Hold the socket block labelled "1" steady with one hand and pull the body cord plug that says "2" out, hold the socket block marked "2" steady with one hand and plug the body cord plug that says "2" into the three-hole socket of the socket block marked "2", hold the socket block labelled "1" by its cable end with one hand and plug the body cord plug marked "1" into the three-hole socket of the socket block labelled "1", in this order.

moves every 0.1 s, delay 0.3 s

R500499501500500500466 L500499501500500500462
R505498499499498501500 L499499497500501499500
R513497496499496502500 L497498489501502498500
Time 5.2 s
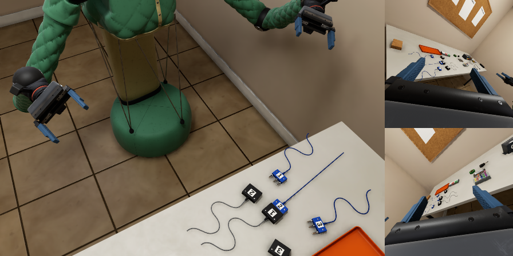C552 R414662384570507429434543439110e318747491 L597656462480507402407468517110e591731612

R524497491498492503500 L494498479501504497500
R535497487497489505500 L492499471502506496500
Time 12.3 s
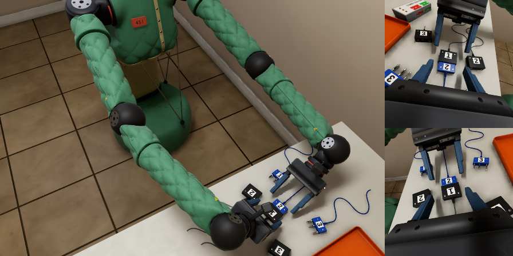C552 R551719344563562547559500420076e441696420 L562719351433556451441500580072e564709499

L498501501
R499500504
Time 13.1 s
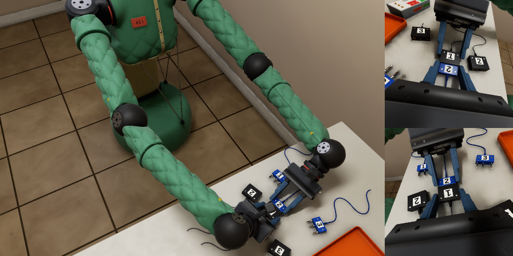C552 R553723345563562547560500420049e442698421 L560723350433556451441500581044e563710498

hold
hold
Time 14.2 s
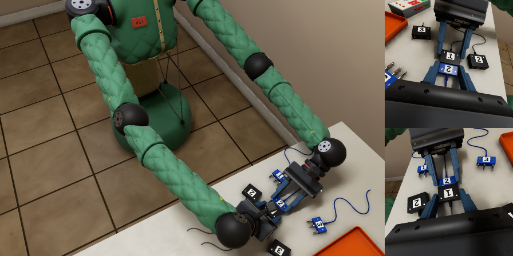C552 R555723346563561548561500420049e443698422 L561723351433556451441500580044e564711499

R497498504499501500516 L506497506
L502497503
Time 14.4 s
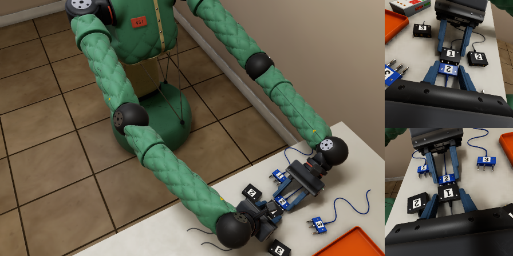C552 R554723346563561548560500420049e443698422 L563723353433556451441500580044e565712500

R498498503500500500500
hold
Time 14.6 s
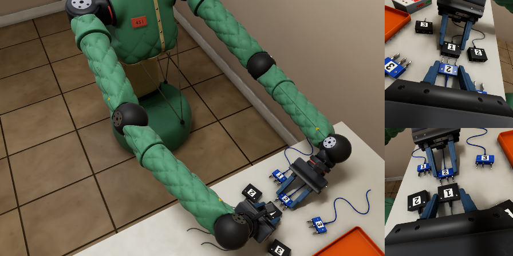C552 R553723345563562547560500420049e442698421 L566723354433556451441500580044e567713502

hold
hold
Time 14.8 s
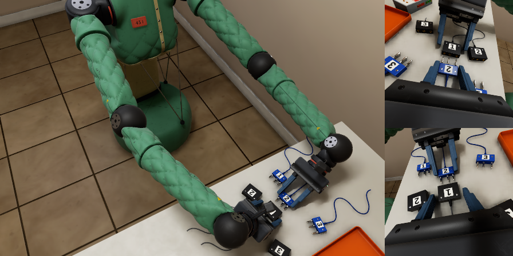C552 R553723345563562547560500420065e441700421 L566723355433556451441500580044e568712502

hold
R495490502 L497488509500496500500
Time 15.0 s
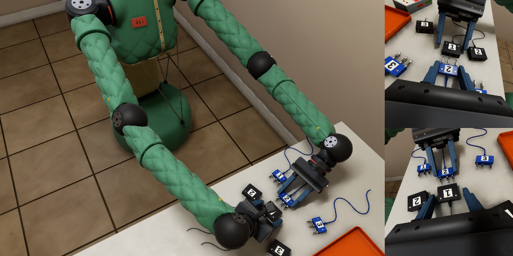C552 R554722345563562547560500420065e442698421 L566723355433556451441500580044e568712502

R491482501500500500511 L493478518500493500500
R484477507500498499500 L487479528500490500500
R479480514500495499500 L480486532500488501500e515537531
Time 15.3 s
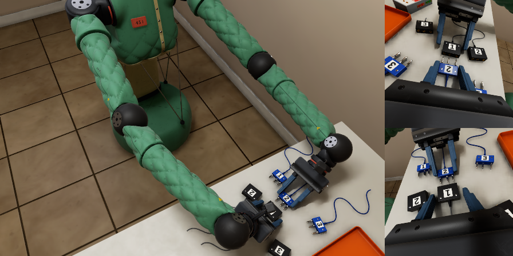C552 R554723345563562547560500420065e442698421 L566723355433556451441500580044e568712502

R477486517501494499500 L476495532500487501500e511539531
R478490519501493499500 L475499529499488501500
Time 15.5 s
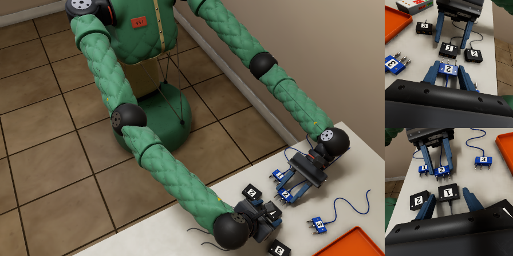C552 R552719344563562547560500420065e441697421 L565719358437557448436500577044e572717508

R479496519501494499500 L476503524499490500500
R483498518501495499500 L479505519500492500500
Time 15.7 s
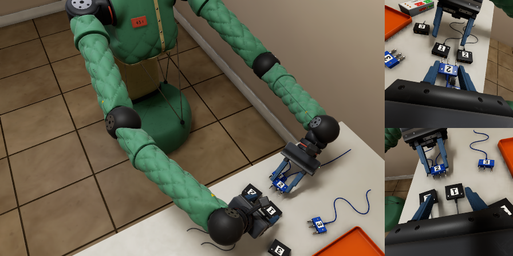C552 R548715347562561549562500422076e435701419 L561716365442557442429500571044e577725516

R486501514501496499500 L483507512500494500500
R491502510501497499500 L488508505500496500500
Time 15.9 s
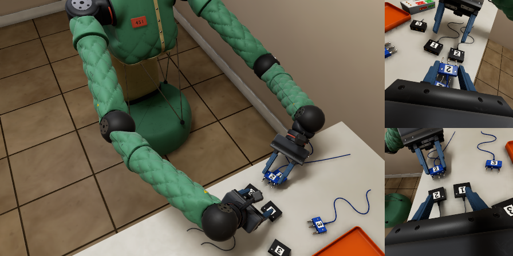C552 R543713351560561552566500425076e430705418 L555716371447556436423500564044e580732523

R495502506501498500500 L493505501500498501500
hold
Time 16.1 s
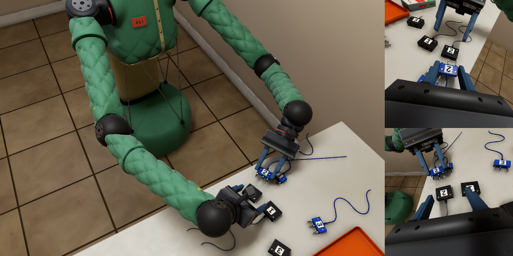C552 R539713354558560554569500427076e425709417 L551717375452556433419500559044e581736527

L499499501500500500500
hold
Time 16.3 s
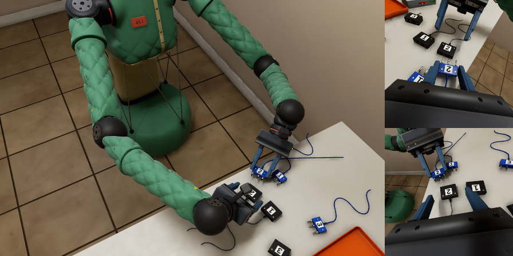C552 R537714356557560556570499429076e423712417 L548719376454556431417501556044e581739529

hold
hold
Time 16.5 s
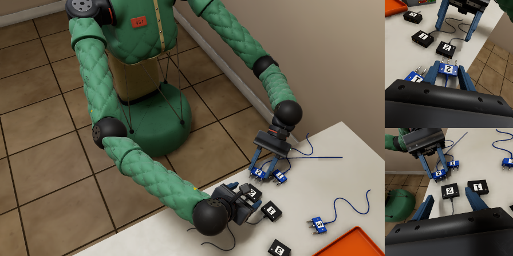C552 R537715357557559557571500429076e423712417 L548720376454556431417500555044e581739529

hold
hold
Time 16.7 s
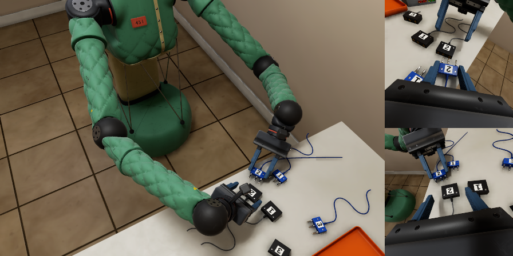C552 R537714357557559557571500429076e423712417 L547720376454556431417500555044e581739529

R500498502
R500497503 L500497502
R500497503
L500497502
hold
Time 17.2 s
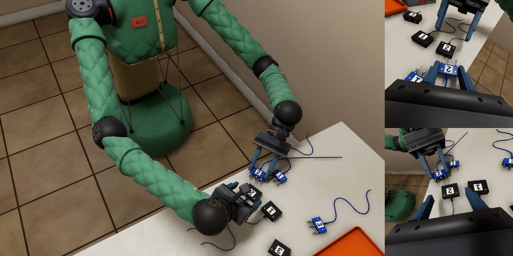C552 R537714357557559557571500429076e423712417 L547720376454556431417500555044e581739529

hold
hold
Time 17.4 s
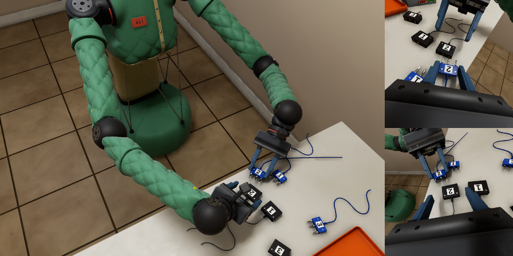C552 R537714357557559557571500429076e423712417 L547719376454556431417500555044e581739529

R502502503
R504506505
R506510506
R506512507
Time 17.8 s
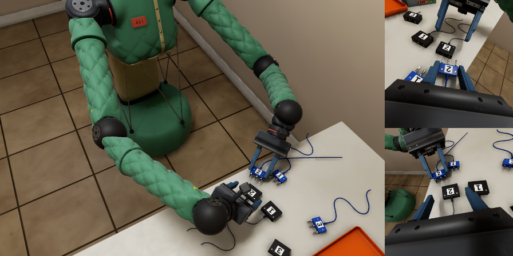C552 R537714357557559557571500429076e423712417 L548719376454556431417500555044e581739529

R506511507
R505509506500500499481
